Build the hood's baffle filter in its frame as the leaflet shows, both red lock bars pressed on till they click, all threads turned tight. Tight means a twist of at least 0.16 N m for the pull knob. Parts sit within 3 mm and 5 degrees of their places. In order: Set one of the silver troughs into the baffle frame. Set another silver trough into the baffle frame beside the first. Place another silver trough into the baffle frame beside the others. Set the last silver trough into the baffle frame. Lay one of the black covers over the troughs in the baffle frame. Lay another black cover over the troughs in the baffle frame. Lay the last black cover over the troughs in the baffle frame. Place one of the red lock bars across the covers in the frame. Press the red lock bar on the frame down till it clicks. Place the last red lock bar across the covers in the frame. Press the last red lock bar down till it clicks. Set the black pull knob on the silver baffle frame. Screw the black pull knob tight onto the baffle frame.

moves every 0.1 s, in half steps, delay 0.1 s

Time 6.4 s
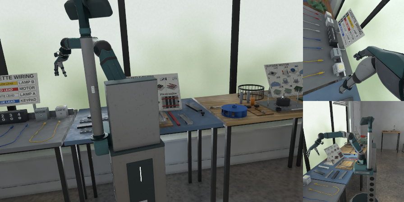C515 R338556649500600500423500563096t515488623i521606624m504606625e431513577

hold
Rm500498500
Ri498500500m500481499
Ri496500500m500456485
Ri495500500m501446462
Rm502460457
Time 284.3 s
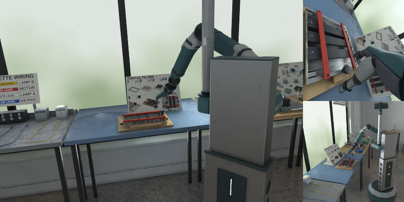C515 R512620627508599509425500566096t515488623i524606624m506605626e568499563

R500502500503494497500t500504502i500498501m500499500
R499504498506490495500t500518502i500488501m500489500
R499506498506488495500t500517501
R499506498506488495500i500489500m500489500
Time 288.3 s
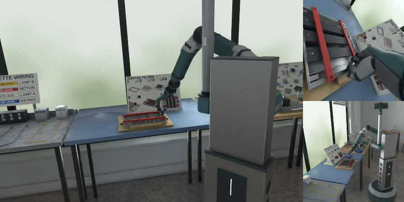C515 R511625627503600503432500573020t514528624i525563625m505563625e566503565

R504500502487530516500
R504500502488530517500
R504500502489528519500
R503500500491528518500
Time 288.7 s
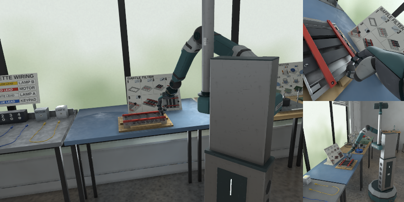C515 R512625627490599494450500587020t516528624i525563625m505562624e567503566

R503500500491524518500
R503500500493520513500
R502500499496514511500
R500502500498508507500
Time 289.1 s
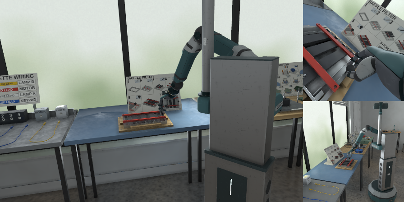C515 R512625627479597492463500593020t516528624i525563625m505562624e568503566

R500500500498504504500m501487495
hold
hold
hold
Rt501517495i498492498m499493498
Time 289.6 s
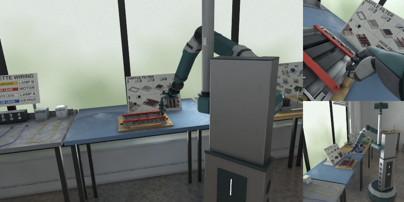C515 R512625628478597492465500594021t517527624i525564625m506562624e568503566

Rt499500500i499500500m500499500
Rt500498500i500502500m500502500
Rt500497500i500504500m500504500
R497502497t500493500i500508500m500509501
Rt499494500m500511501
Rt499497500i499504500m500506501
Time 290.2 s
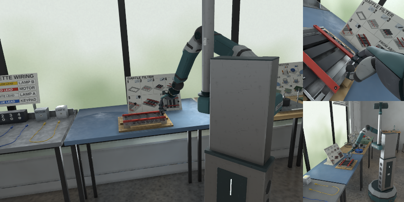C515 R512625627477597492465500594030t517523625i525568625m506567624e568503566

hold
R500498500500496497500t499501500
R500498500502492493500
R497498500505486491500
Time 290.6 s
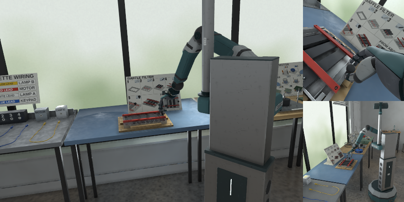C515 R512625627478597492465500594038t516520625i524572625m506573625e568503566

R497500497507480487500
R497500497509474482500
R496500498511472481500
R496498498511472481500
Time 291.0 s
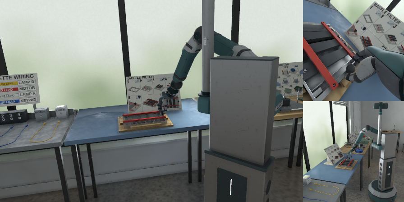C515 R512625627490599495450500587038t515520625i524572625m506573625e567503566

R496500498512472483500
R497498497513470484500
R497500497513470484500
R497500497514472486500
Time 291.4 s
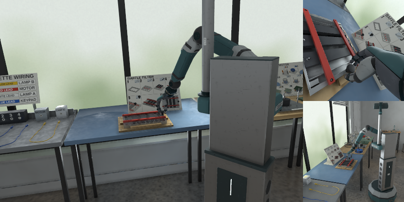C515 R511625627501600501435500576038t515520625i524572625m506573625e566503565

R497500497514472486500
R499500496516472487500
R499500496514476489500
R499500496511480491500
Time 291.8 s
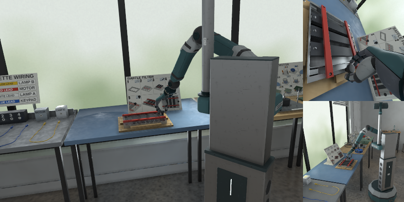C515 R511625627510599513421500561038t515520625i524572625m506573625e566503564

R497500497508486494500
R499500498506492498500
hold
hold
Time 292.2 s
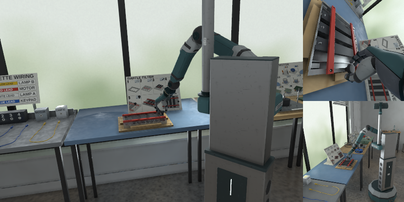C515 R511625627513597521415500552038t515520625i524572625m506573625e565503564

R500500500500500500500
hold
Rt500506500i500495500m500495500
hold
Rt500505500i500495500m500495500
Rt500505500i500495500m500495500
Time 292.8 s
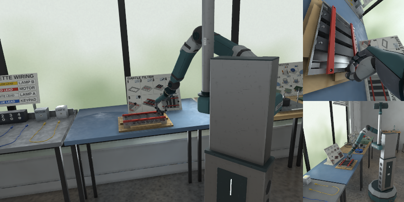C515 R511625627513597521415500552029t516525625i524568625m506569625e565503564

Rt499500500i500495500m500495500
Ri499500500m500495500
Rt500507498i499497499m500498499
R502500499t502521494i498491497m500493497
Rt502527491i498488496m500490495
Rt502525492
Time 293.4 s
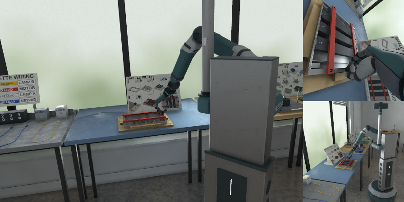C515 R511625627513597521415500552022t515528624i524565625m507564625e565503564

R500498500498502501500
R501498502494508502500m499490496
R501498502489514506500
R503498503488520510500
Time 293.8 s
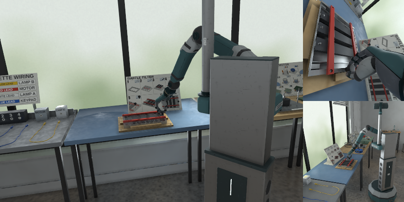C515 R511625627512598516418500557022t515528624i524565625m506564625e565503564

R503498503486526511500
R503498503484528513500
R504498505486530514500
R504498505487530516500
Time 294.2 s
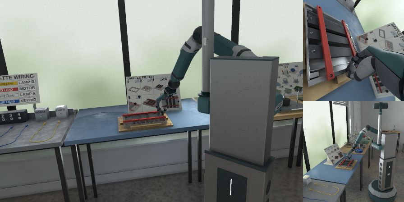C515 R511625627505600505430500571022t515528624i524565625m506564625e566503565

R503498503487530516500
R504500502487530516500t503527490i498487496m500488495
R504500502488528517500t504530488i498486495m500487494
R504500502488528517500t504532487i498485495
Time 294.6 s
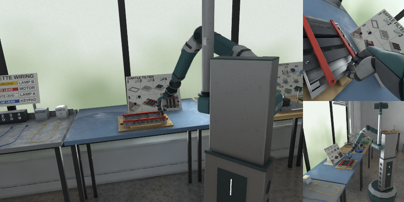C515 R511625627493600496446500584021t515528624i524564625m506564624e567503566

R504500502489528519500t504533486i498484495m499486494
R504500502491526518500
R503500500493520513500
R503500500496514511500
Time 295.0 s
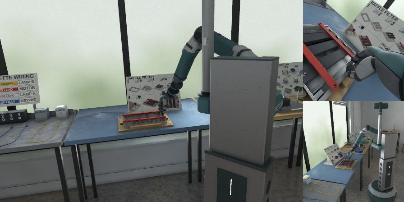C515 R512625627481598492462500592020t515529624i525564625m506564624e568503566

R500500500498508507500
R500500500
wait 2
R500500500
hold
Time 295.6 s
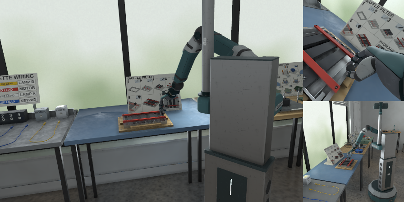C515 R512625627478597492465500594022t516528625i525564626m506564624e568503566

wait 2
Rt502520494i498490497m500492498
Rt500504500i500498500m500498500
Rt500498500i500502500m500502500
Rt500497500i500504500m500504500
Rt500493499i500508499m500508500
Rt499493499i499508499m500509500
Rt500496500i499505500m500504501
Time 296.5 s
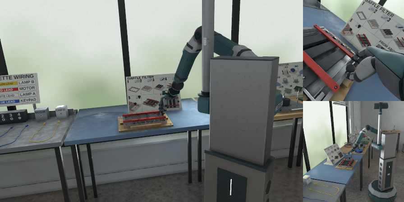C515 R512625627478597492465500594033t516522624i525570625m506570624e568503566

Rt500499500i499501500
R500500500502498499500t500501500
R500498500502494496500
R497498500502488490500
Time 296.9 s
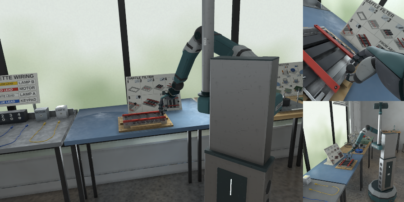C515 R512625627478597492464500593038t515520624i524573625m506572625e568503566

R496498498506480485500
R496500498509474482500
R496500498509472482500m501501500
R496500498510472484500
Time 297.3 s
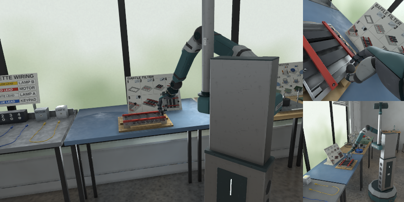C515 R512625627490599494451500587037t515521624i524573625m506572625e567503566

R497498497512472483500
R497498497513470484500
R497498497513470484500
R497500497514472486500
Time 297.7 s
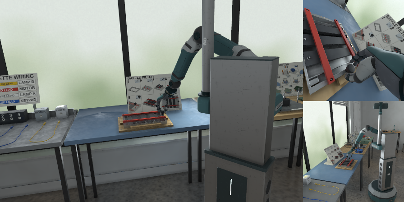C515 R511625627502600502434500575038t515521624i524573625m507573625e567503565

R497500497514472486500
R499500496516472487500
R499500496514474489500
R499500496512480490500
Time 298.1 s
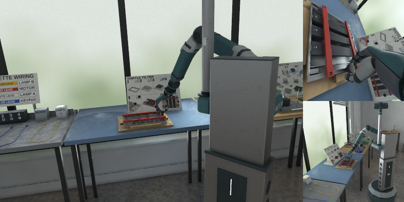C515 R511625627511598515419500559038t515521624i524573625m507573625e566503564

R497500497509484492500
R499500498506490495500
hold
hold
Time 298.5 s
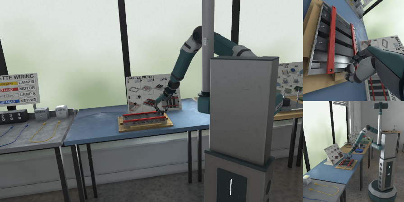C515 R511625627513597521415501552038t515521624i524573625m507573625e565503564

Rt500503500i500497500m500497500
Rt500504500i500496500m500495500
Rt500504500i500496500
Rt500503500i500496500m500495500
Rt500503500i500496500m500495500
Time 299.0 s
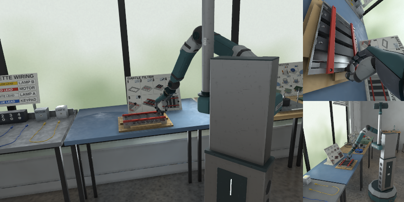C515 R511625627513597520415501552029t516525624i524568625m507568625e565503564

Rt500503500i500496500m500495500
Rt500503500i500496500m500495500
Rt500508498i499497499m499496498
Rt501521494i498491497m499491496
Rt503531488i498486495m499486493
R502500499t503531488i498485495
R500500500497504503500t503531488i498484495m499484493
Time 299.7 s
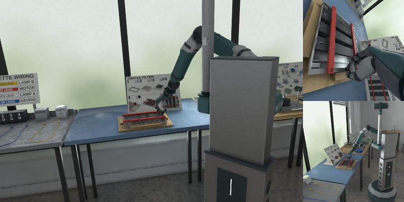C515 R511625627513597520415501552021t515529624i524565625m506564625e565503564

R501500502494510505500
R501500502491518508500
R503500503488522510500
R503500503484526513500
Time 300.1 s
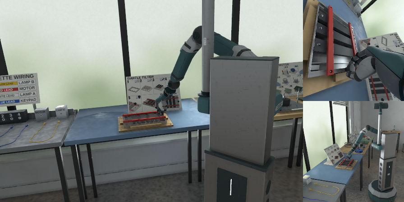C515 R511625627511598515420500559021t514529624i524564625m506564625e566503564

R503500503484528513500
R504500505486530514500
R505500503486530514500
R504500502487530516500
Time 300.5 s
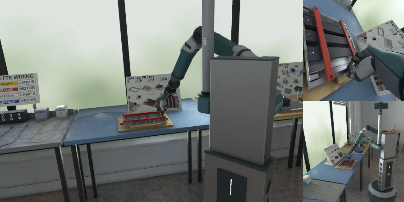C515 R511625627503600503433500574020t514529624i524564625m506563625e567503565

R504500502488530517500
R504500502488530517500
R504502502488530517500
R504502502491526518500
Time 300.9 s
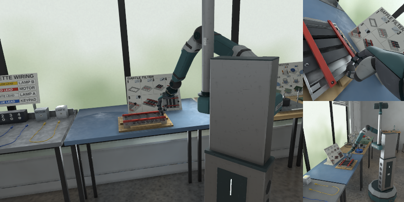C515 R512625627492600495447500585020t515529624i525564625m505563624e567503566

R503502500493524516500t505531487
R503502500494518512500
R502502499495512509500
R502502499498508507500
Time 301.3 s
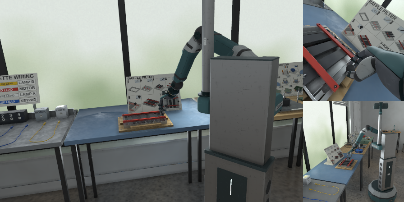C515 R512625627480598492463500593020t516529624i525564625m505562624e568503566

Rt503531487i497484494m500487495
R499500498500500500500
hold
hold
